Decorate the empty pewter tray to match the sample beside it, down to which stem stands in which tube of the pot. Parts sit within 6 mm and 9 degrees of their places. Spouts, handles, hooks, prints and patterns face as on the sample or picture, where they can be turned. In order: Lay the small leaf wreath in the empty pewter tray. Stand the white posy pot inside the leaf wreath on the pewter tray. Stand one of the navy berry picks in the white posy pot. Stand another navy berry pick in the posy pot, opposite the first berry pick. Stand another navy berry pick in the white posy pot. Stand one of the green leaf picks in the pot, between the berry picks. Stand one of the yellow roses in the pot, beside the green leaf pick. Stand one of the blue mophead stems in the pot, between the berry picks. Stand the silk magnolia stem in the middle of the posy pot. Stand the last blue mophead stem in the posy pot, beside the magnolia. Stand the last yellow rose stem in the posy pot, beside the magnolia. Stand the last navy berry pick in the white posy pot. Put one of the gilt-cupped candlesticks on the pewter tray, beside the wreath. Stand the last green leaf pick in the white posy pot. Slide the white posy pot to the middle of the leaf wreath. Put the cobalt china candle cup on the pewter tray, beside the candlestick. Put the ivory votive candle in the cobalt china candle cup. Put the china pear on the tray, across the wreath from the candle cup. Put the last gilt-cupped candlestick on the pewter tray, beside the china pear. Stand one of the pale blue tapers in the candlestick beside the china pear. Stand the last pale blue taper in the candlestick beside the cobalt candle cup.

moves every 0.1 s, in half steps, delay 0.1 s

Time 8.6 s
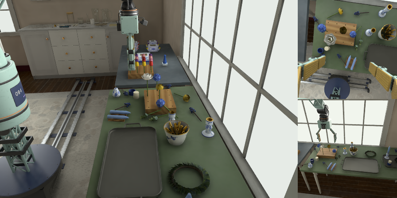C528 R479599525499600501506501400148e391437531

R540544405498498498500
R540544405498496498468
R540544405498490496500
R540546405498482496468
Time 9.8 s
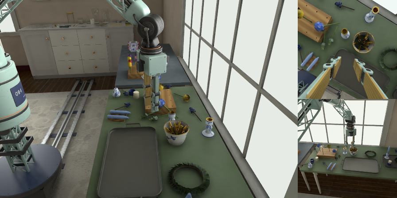C528 R504627465499600501548501412051e414474495

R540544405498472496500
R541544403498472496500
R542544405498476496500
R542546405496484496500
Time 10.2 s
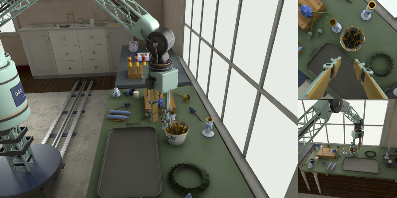C528 R512636445499600502564502423051e419492483

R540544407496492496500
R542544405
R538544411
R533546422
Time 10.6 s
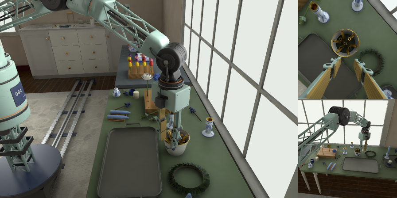C528 R520645426498600501567502426051e423515472

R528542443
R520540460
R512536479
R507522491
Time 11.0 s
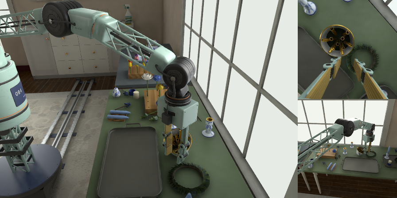C528 R524653417499600501567502426051e424533467

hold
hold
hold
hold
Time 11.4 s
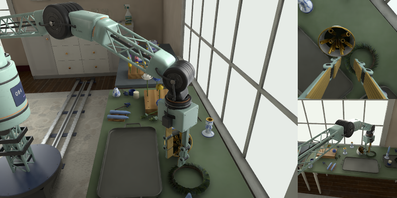C528 R524653417500600500567500426051e424532467

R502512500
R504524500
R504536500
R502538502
